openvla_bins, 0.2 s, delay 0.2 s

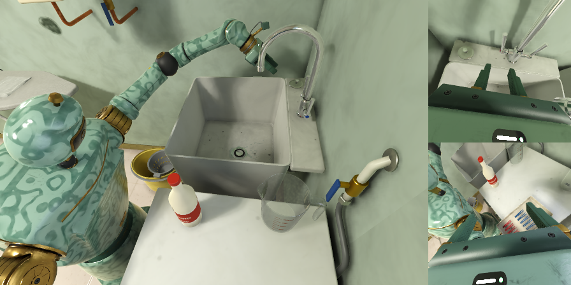R -260 270 169, 44 -5 90, 78 51 -35, 110. L 237 -298 826, 79 53 30, -25 73 -64, 38. Camera 1447, -10 -65 -75

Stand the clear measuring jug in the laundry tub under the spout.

128 128 128 128 128 128 255 91 134 126 139 115 149 88
